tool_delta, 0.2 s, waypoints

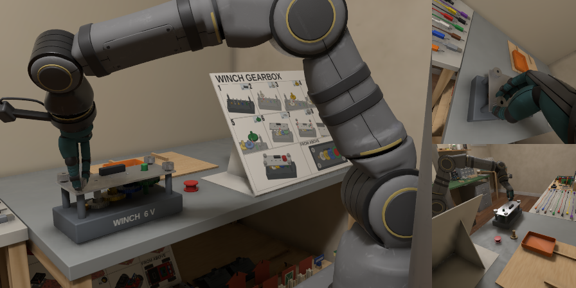R -226 187 612, -1 100 -1, -11 1 99, 15, tips 12 25 104, 20 52 105, 6 54 105. Base. Camera 290, 0 20 98, 100 1 0

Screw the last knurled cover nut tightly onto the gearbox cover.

R499501500499499522485t502506498i499497499m500498499 B500500500
